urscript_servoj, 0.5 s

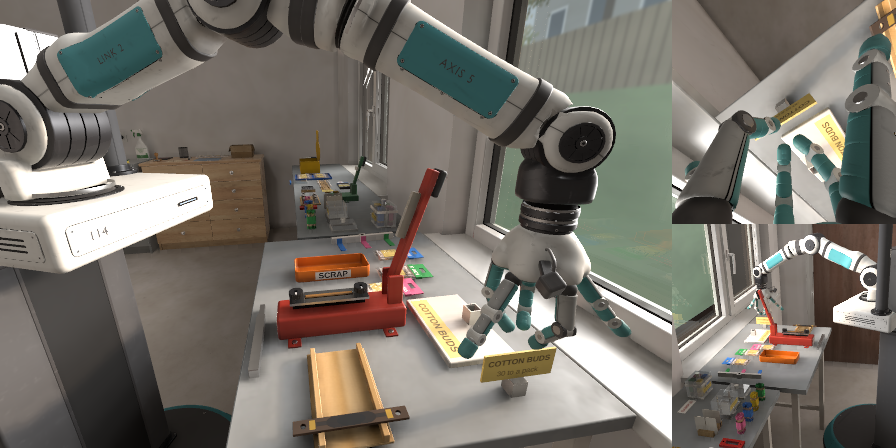R joints -4 60 60 0 60 -109, 755 48 107, 0 0 -100, -40 92 0, 24, tips 0 -21 146, 109 -36 132, 12 16 146, -11 16 146, -109 -36 132. Torso joints 653. Base. Camera 598 -365 386, -24 92 -32, 97 25 -2
servoj([-0.0689, 1.0445, 1.0515, -0.0021, 1.0424, -1.9082])
rq_move(217)
set_thumb([0.000, -0.021, 0.146])
set_index([0.109, -0.036, 0.132])
set_middle([0.012, 0.016, 0.146])
set_ring([-0.011, 0.016, 0.146])
set_little([-0.109, -0.036, 0.132])
set_torso([0.653])
set_base([0.000, 0.000, 0.0000])

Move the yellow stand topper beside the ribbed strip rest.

servoj([-0.0689, 1.0628, 1.0445, -0.0021, 1.0311, -1.9082])
rq_move(214)
set_thumb([0.000, -0.021, 0.147])
set_index([0.113, -0.037, 0.128])
set_middle([0.013, 0.017, 0.147])
set_ring([-0.012, 0.017, 0.147])
set_little([-0.113, -0.037, 0.129])
set_base([0.000, 0.000, 0.0001])
